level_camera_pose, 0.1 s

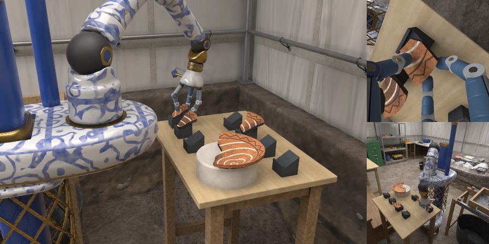R 5 464 1289, -22 97 -12, 90 25 35, 35, tips 0 -34 147, 18 10 146, -19 10 147. Base. Camera 529, 0 37 93, 100 1 0
R501616572478597488590525535035t500500500i500500500m500500500 B500500500

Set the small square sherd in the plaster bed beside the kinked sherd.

R500616572478597488590525535035
